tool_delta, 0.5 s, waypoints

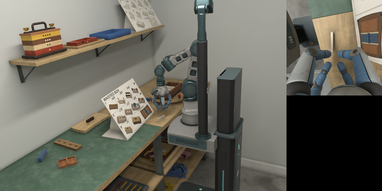R 70 731 1698, 0 100 0, -7 0 100, 31, tips 0 -25 157, 25 0 157, 0 25 158, -25 0 158. Base. Camera 817, -3 35 94, 100 9 0

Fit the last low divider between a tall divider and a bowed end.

R517471535500500500501t500500500i501500500m500500500r500500500 B500500500
